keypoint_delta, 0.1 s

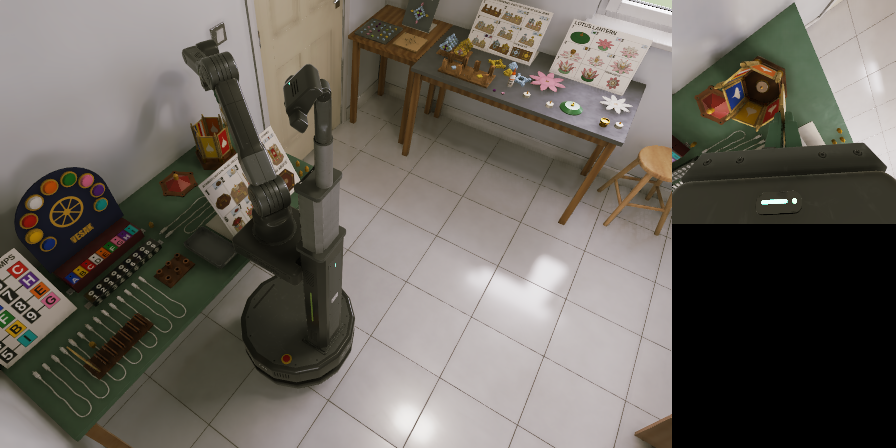R -487 1165 1609, 0 100 0, 86 0 51, 3. Base. Camera 1469, 1 78 62, 100 -1 0

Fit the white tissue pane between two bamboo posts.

R494558498505500501497500497 B500500500
